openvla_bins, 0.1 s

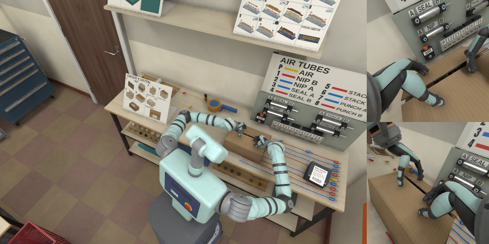R 464 134 1410, -37 38 85, 19 -86 47, 20, tips 12 22 105, 18 54 105, 3 54 105. L 402 70 1468, 38 70 61, -52 70 -49, 72, tips 12 3 104, 18 -82 105, 2 -81 106. Base. Camera 1323, -4 -64 -77

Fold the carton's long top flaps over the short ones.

131 122 116 128 128 128 166 128 128 128 128 130 128 129 136 126 124 117 118 128 128 128 234 129 128 128 128 128 128 128 128 128 128 128 128
